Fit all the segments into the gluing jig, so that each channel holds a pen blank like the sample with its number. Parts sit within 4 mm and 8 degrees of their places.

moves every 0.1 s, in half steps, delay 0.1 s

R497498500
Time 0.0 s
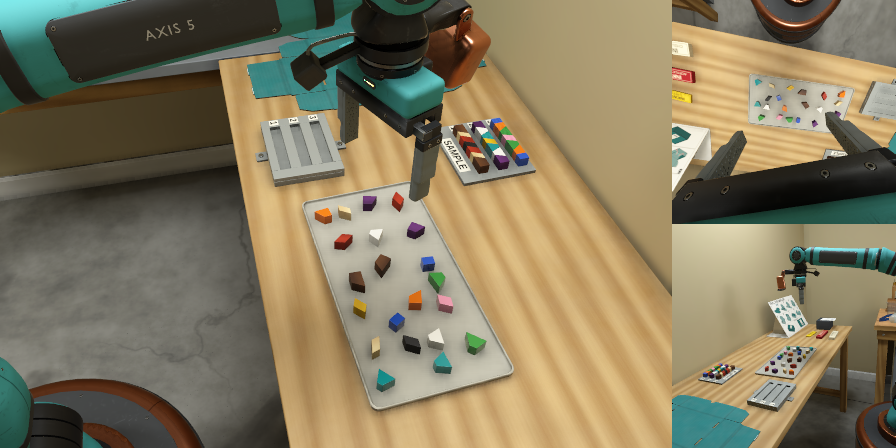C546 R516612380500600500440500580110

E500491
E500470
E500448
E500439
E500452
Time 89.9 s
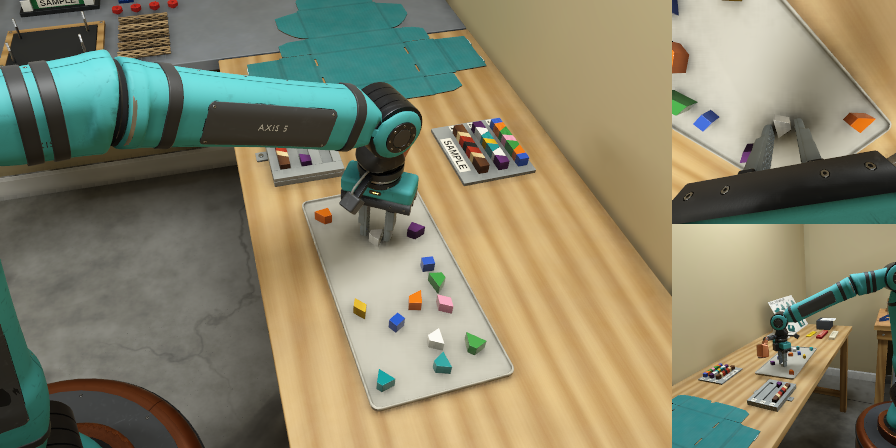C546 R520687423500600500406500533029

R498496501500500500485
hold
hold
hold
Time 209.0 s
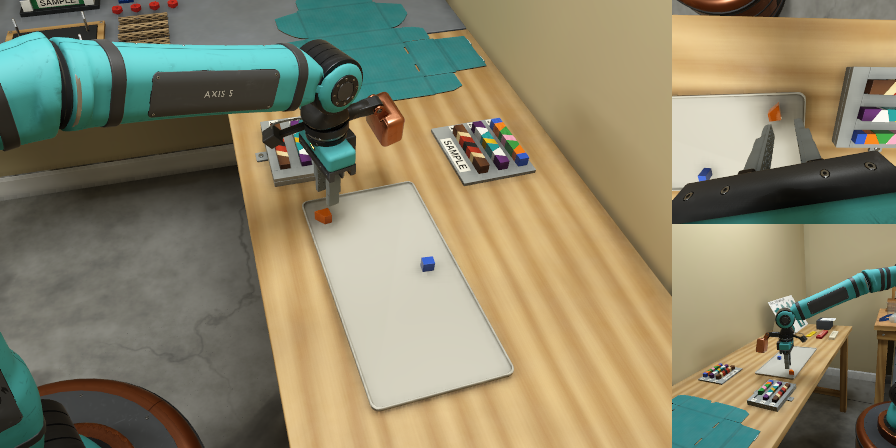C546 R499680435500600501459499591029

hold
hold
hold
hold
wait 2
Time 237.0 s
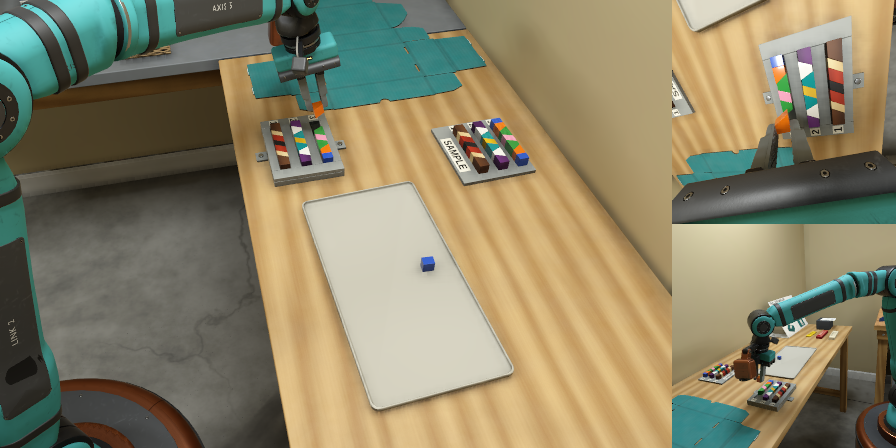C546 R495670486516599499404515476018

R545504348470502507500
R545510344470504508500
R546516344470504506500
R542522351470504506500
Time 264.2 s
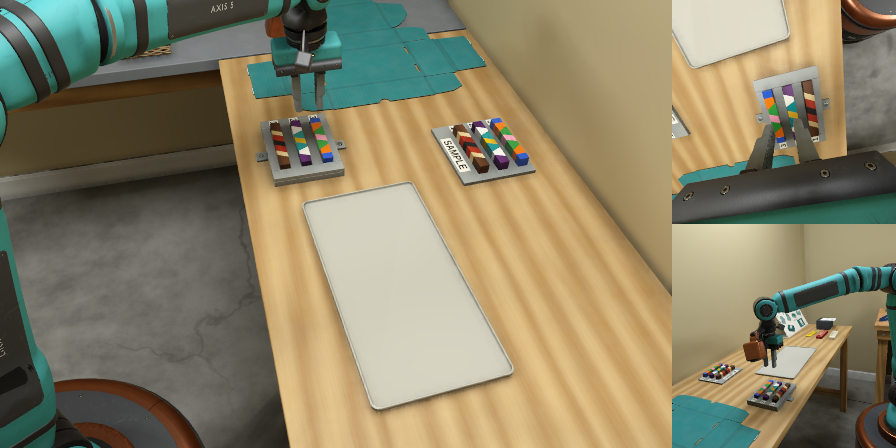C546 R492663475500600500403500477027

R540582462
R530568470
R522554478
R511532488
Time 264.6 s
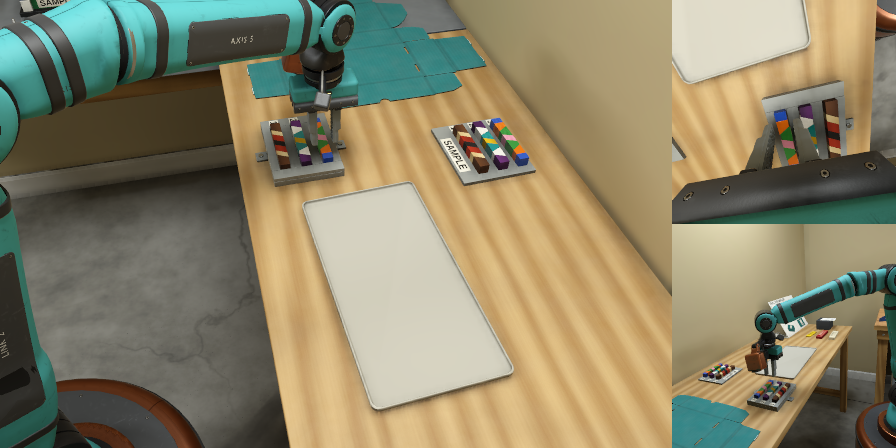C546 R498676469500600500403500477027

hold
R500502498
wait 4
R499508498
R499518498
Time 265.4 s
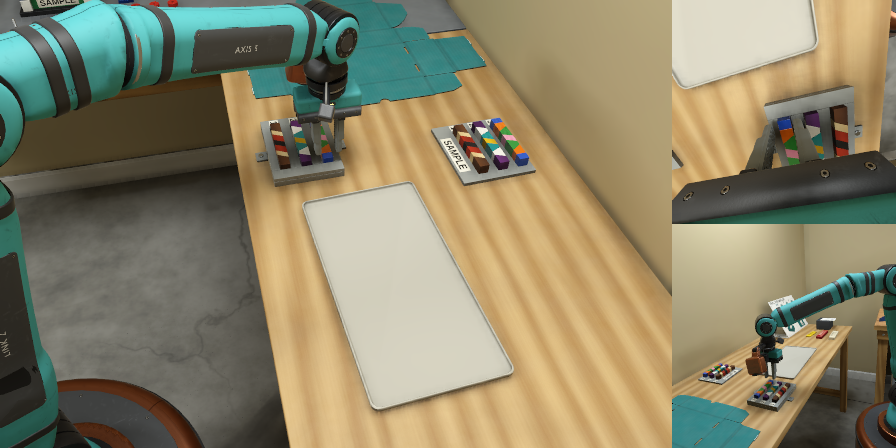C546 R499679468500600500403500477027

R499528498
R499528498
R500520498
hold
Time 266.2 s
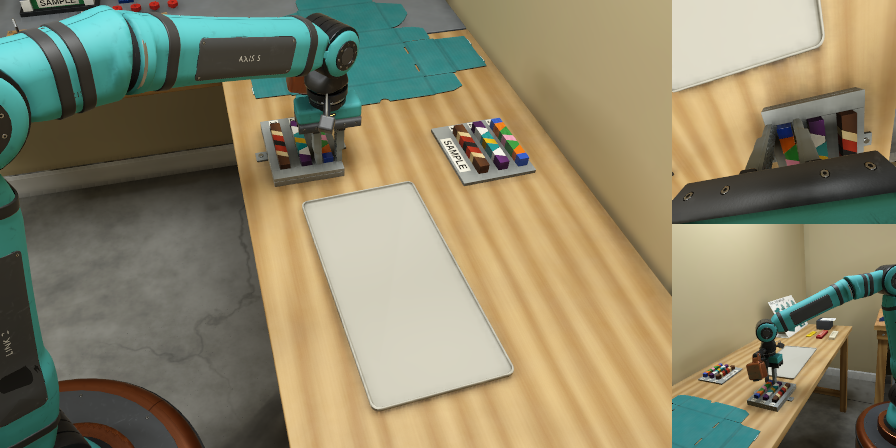C546 R499685468500600500403500477027

hold
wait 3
R500498502
hold
hold
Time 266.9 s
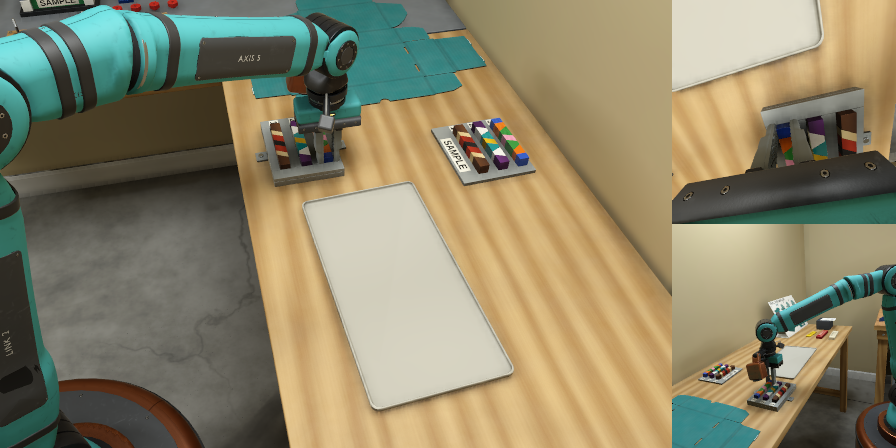C546 R499685469500600499403500477018

hold
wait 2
R500498500502500500510
R500498500502500500508
hold
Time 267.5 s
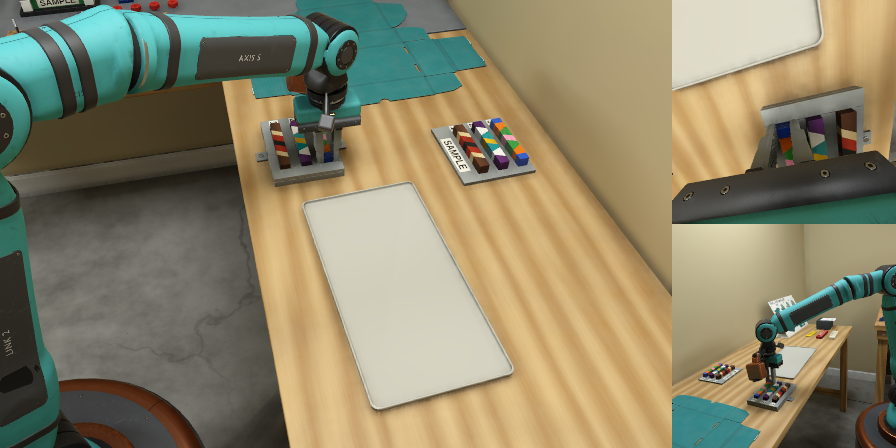C546 R499685469500600500403500477026

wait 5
R496498499
hold
hold
hold
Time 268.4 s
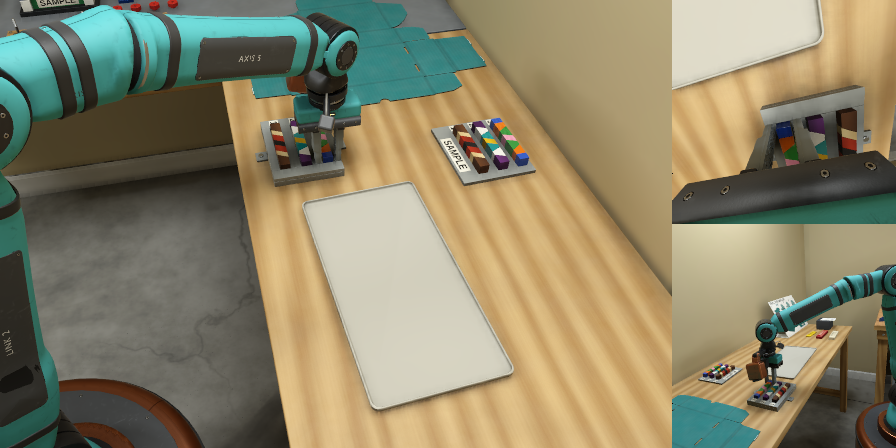C546 R499685469500600500403500477026

hold
R500474498
R497456497
R477452492
R455466489
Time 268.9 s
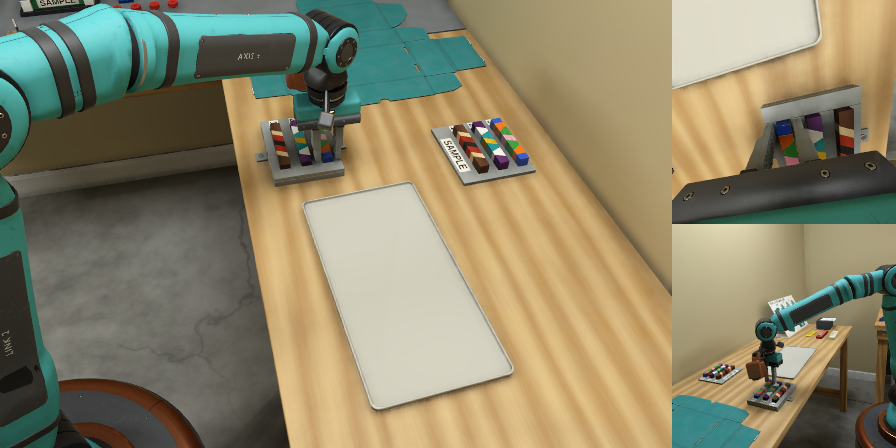C546 R498681469500600500403500477026

R444488487
R447500487
R464504489
hold
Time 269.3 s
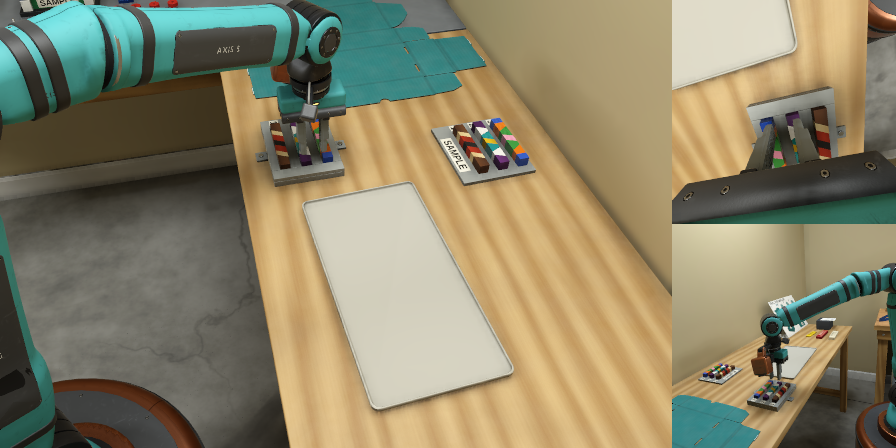C546 R490679467500600500403500477026

hold
hold
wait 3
R499508498
R499518498
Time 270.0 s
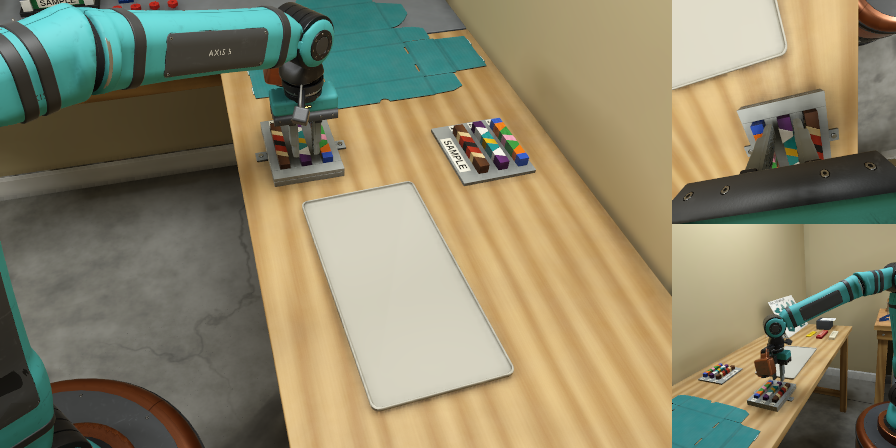C546 R489679467500600500403500477026

R499528498
R500526500
R500520500
hold
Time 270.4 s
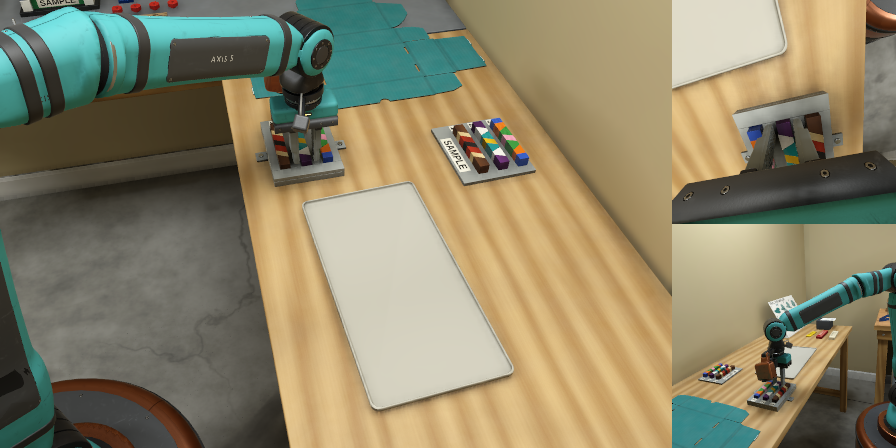C546 R489684467500600500403500477026

hold
hold
R500498498500500500487
hold
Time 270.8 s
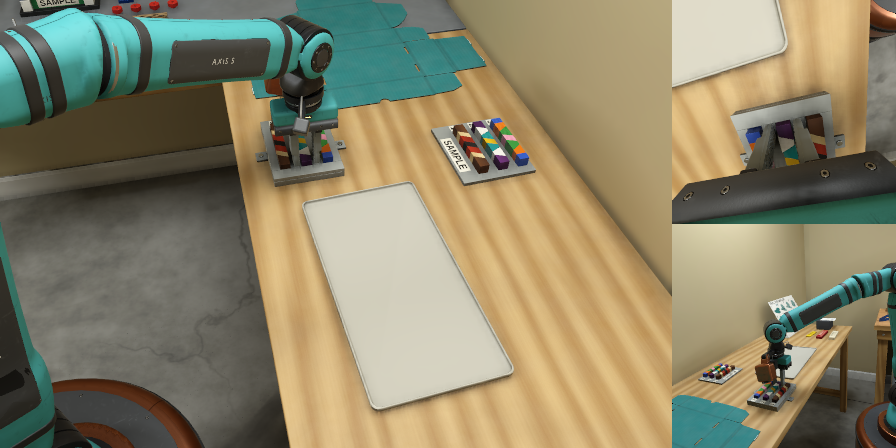C546 R489685467500600500403500477024

hold
R499498498
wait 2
R498498500
hold
R500498502
hold
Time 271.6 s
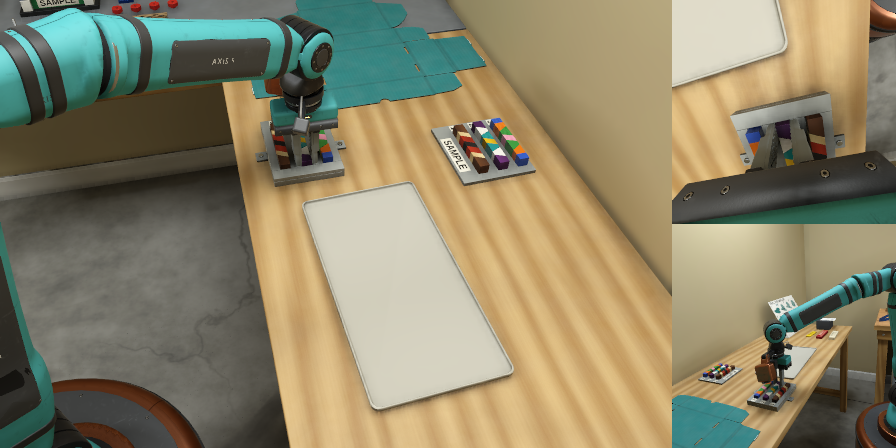C546 R489685467500600500403500477018

hold
hold
R499498498500500498510
R499498498500500498508
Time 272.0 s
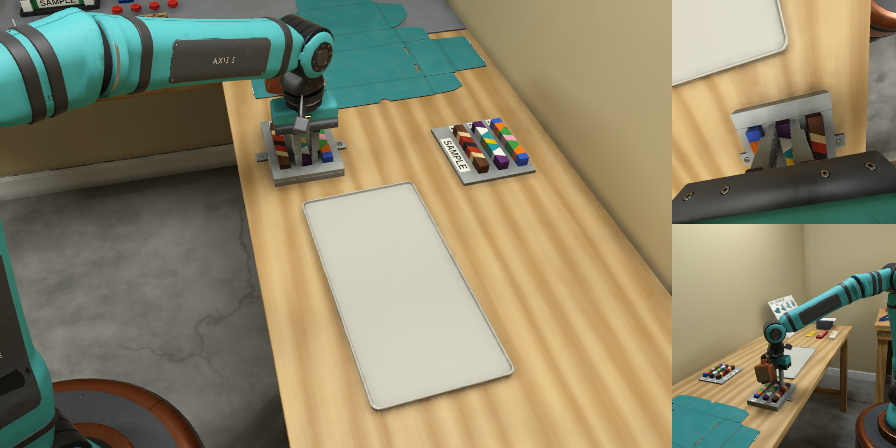C546 R489685467500600500403500477018

hold
hold
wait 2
R499474498
R498450500
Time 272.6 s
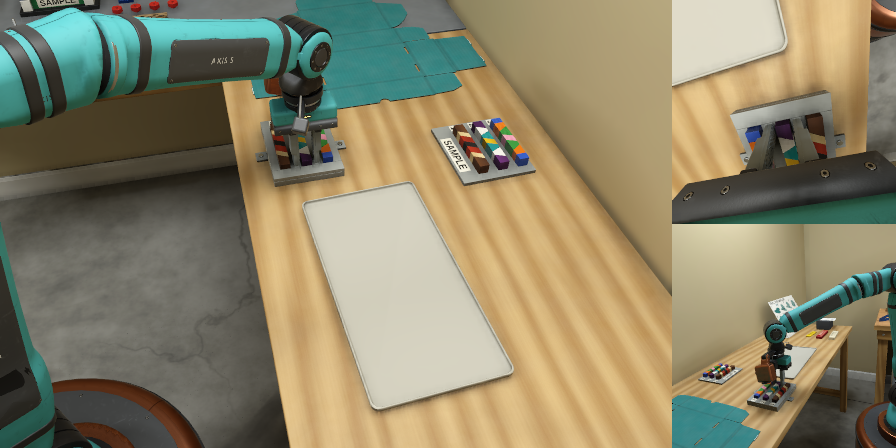C546 R489685467500600500403500477026

R497434505
R495434511
R492430523
R490420533500500502540
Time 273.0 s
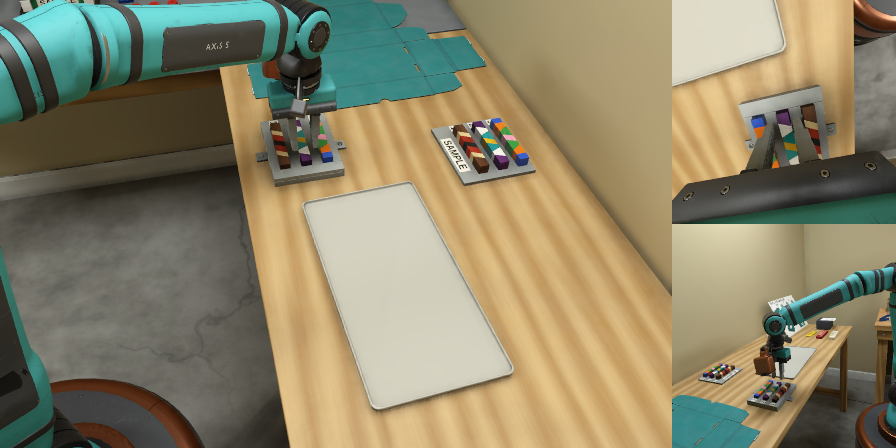C546 R488676469500600500403500477026

R487408538500500502540
R486406542500500500540
R486412540500500500526
R489422537
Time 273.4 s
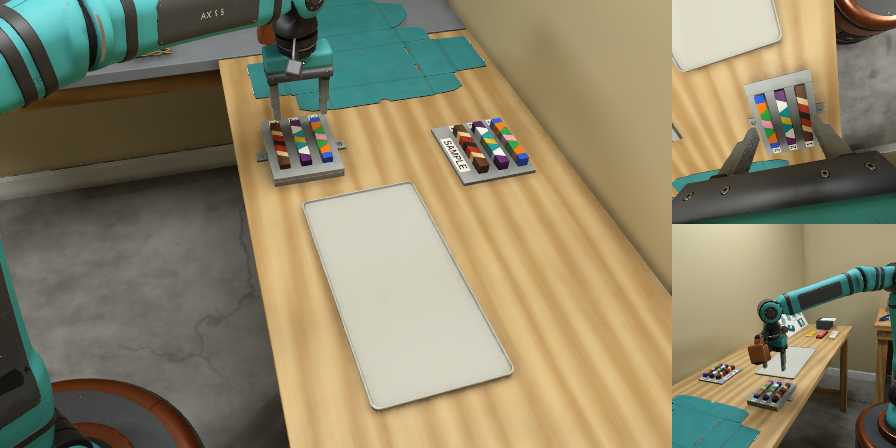C546 R486660476500600500403500477080

R491442529
R493460519
R496478509
hold
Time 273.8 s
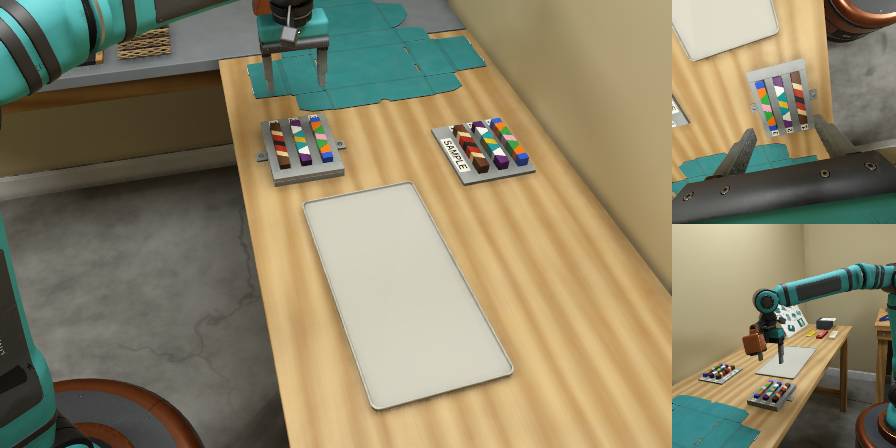C546 R485652480500600500403500477080

hold
hold
hold
hold
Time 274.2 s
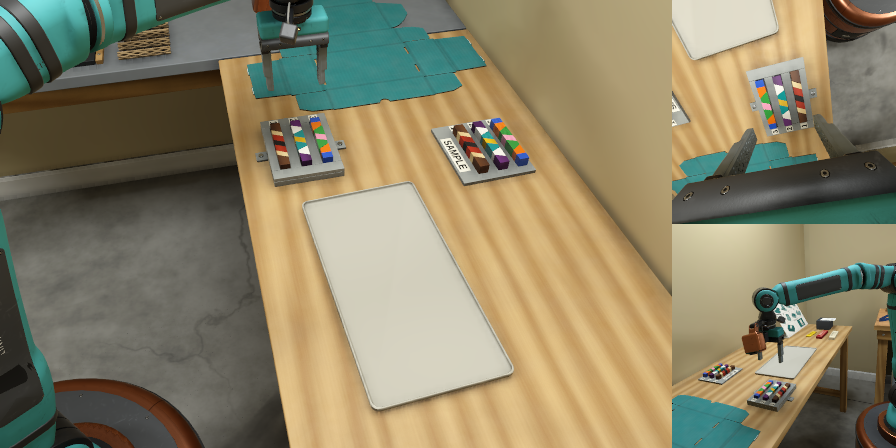C546 R485652480500600500403500477080

hold
hold
hold
hold
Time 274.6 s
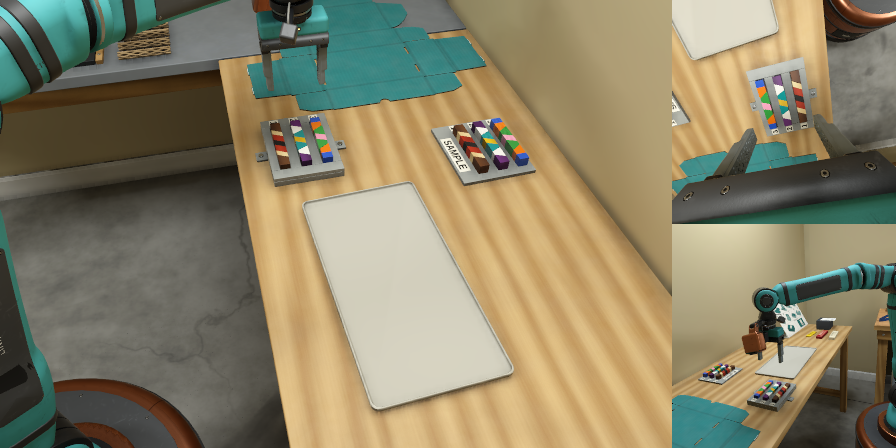C546 R485652480500600500403500477080

done
